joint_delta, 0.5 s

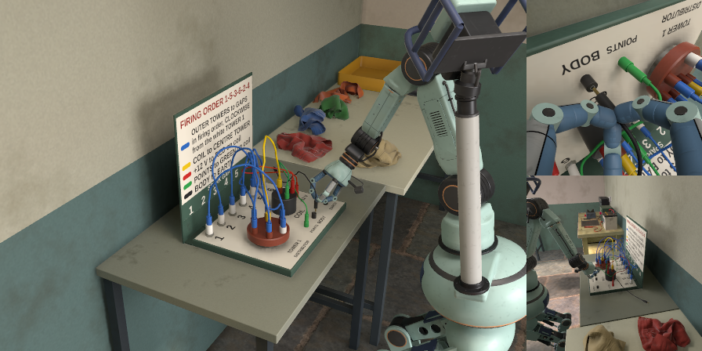R joints 18 11 133 83 42 -141, 409 22 92, 43 52 -74, 47 57 67, 1, tips 0 -6 131, 9 3 133, -9 3 133. Torso joints 193. Base. Camera -216 1557 1048, 42 -78 -47, -88 -47 0

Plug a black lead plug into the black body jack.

R498512503532500463499t500506496i487494490m514494489
